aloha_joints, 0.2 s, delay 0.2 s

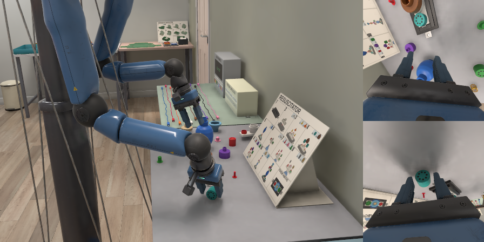R joints -4 1 79 30 -76 -85, 444 -78 34, 5 50 -87, -99 12 1, 47. L joints -1 -34 130 0 -76 84, 306 214 148, 35 0 -94, -93 12 -34, 48. Torso joints 816. Base. Camera 688 -1073 623, -30 89 -33, 95 31 -3
[-0.012, -0.589, 2.276, -0.007, -1.333, 1.461, 0.51, -0.076, 0.025, 1.375, 0.530, -1.332, -1.487, 0.50, 0.816, 0.000, 0.000, 0.000]

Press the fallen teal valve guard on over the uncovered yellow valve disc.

[-0.008, -0.591, 2.275, -0.005, -1.331, 1.456, 0.51, -0.076, 0.038, 1.321, 0.535, -1.297, -1.509, 0.50, 0.816, 0.000, 0.000, 0.000]
